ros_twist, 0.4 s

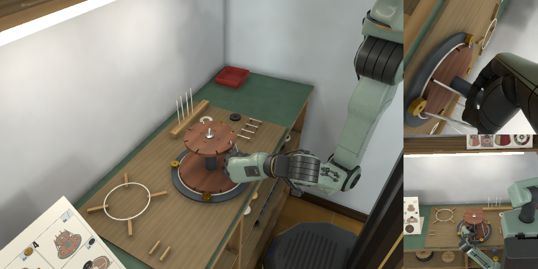R 396 212 105, 64 -68 -36, 67 72 -18, 0, tips 22 47 128, 25 63 131, 8 54 76, -14 51 67. Base. Camera 105 840 779, 42 -65 -63, -86 -51 -5

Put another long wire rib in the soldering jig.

twist: {linear: {x: 0.006, y: -0.001, z: -0.016}, angular: {x: 0.00, y: 0.00, z: 0.00}}
gripper: {position: 0.000}
thumb: {thumb_x: 0.000, thumb_y: 0.000, thumb_z: 0.000}
index: {index_x: 0.000, index_y: 0.000, index_z: 0.000}
middle: {middle_x: 0.000, middle_y: 0.000, middle_z: 0.000}
ring: {ring_x: 0.000, ring_y: 0.000, ring_z: 0.000}
cmd_vel: {linear: {x: 0.000, y: 0.000}, angular: {z: 0.000}}
